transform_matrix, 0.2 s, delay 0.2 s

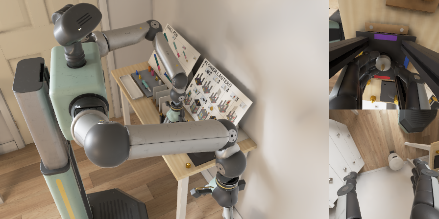R 413 -531 354, 0 0 -100, 0 100 0, 126, tips 0 -75 145, 23 74 147, 0 74 147, -23 74 147. L 456 121 45, -5 -1 -100, 98 21 -5, 33, tips 0 24 145, 23 -19 146, 0 -27 147, -23 -19 146. Base. Camera 135 -968 1209, 18 72 -67, 97 -24 0
right matrix: -1.000 0.001 -0.002 0.413 0.001 1.000 0.002 -0.531 0.002 0.002 -1.000 0.354; gripper: 0.126; thumb: 0.000 -0.075 0.145; index: 0.023 0.074 0.147; middle: 0.000 0.074 0.147; ring: -0.023 0.074 0.147
left matrix: -0.212 0.976 -0.049 0.456 0.977 0.211 -0.013 0.121 -0.002 -0.051 -0.999 0.045; gripper: 0.033; thumb: 0.000 0.024 0.145; index: 0.023 -0.019 0.146; middle: 0.000 -0.027 0.147; ring: -0.023 -0.019 0.146
base: 0.000 0.000 0.000

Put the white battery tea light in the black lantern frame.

right matrix: -1.000 0.001 -0.001 0.413 0.001 1.000 0.001 -0.531 0.001 0.001 -1.000 0.354
left matrix: -0.212 0.976 -0.050 0.455 0.977 0.212 -0.013 0.121 -0.002 -0.051 -0.999 0.043; gripper: 0.038; thumb: 0.000 0.027 0.145; index: 0.023 -0.023 0.146; middle: 0.000 -0.030 0.147; ring: -0.023 -0.022 0.146
